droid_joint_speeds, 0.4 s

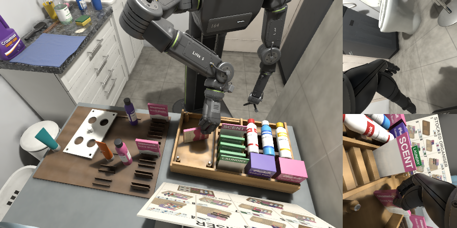R joints 109 38 -135 117 46 -75 90, 504 -234 865, -3 -43 -90, 100 -8 0, 7, tips 13 30 105, 20 49 105, 6 49 105, -8 34 55, -18 33 50. L joints 13 14 -107 22 65 -54 136, 83 319 391, -47 -15 -87, 25 -97 3, 81, tips 13 10 103, 18 -89 104, 3 -90 105, -11 -90 102, -24 -88 86. Torso joints 682. Base. Camera 853 -417 1428, -62 12 -78, 24 97 -4

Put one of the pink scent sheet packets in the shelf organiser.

[0.21, 0.04, 0.02, 0.09, 0.17, -0.03, -0.11, 1.00, 0.000, 0.004, -0.001, 0.000, -0.003, -0.001, -0.001, -0.003, -0.001, 0.000, 0.000, -0.006, 0.002, -0.001, -0.006, -0.01, -0.03, 0.01, -0.08, 0.02, 0.02, -0.04, 0.00, 0.000, 0.000, 0.000, 0.000, 0.000, 0.000, 0.000, 0.000, 0.000, 0.000, 0.000, 0.000, 0.000, 0.000, 0.000, 0.002, 0.000, 0.000, 0.000]
